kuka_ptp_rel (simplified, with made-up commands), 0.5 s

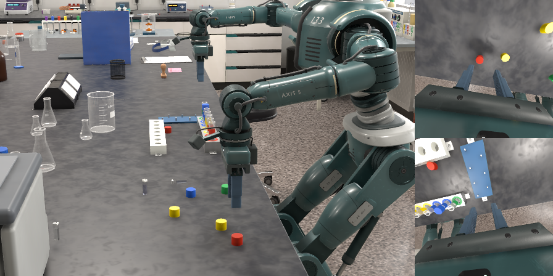R joints 97 82 -98 102 -89 89 -161, 399 -454 161, -1 0 -100, 0 -100 0, 33. L joints 92 80 -103 81 93 -79 0, 417 543 103, 0 -1 -100, -1 -100 1, 45. Torso joints 300. Base. Camera 600 1770 613, -10 -95 -29, -99 10 0

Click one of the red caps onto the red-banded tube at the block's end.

R: PTP_REL {A1 -0.02, A2 0.04, A3 0.17, A4 -0.67, A5 0.02, A6 0.16, A7 -0.71}
L: PTP_REL {A1 -5.43, A2 -2.72, A3 -1.24, A4 -5.41, A5 1.79, A6 6.33, A7 -3.01}
L: GRIP(39.9)
